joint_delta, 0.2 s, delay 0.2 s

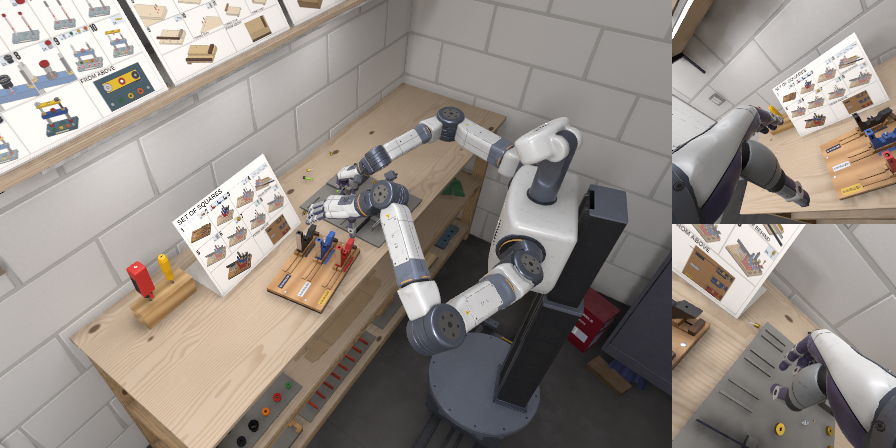R joints 94 30 -95 90 56 -75 76, 664 -119 120, 3 0 -100, 98 -18 3, 12, tips 15 28 124, 15 66 126, 7 43 74, -10 40 66, -21 39 60. L joints 114 63 -80 111 73 -81 48, 559 279 362, 26 0 -97, -97 0 -26, 96, tips 15 12 123, 21 -106 124, 4 -106 125, -13 -107 122, -28 -104 102. Torso joints 666. Base. Camera 216 1123 1253, 26 -67 -70, -93 -36 -1

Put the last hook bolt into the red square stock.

R487635501524509548423501t500500501i500500500m500500500r500500500l500500500 L497502499504497502502500t500500500m500500500l500500500 T503
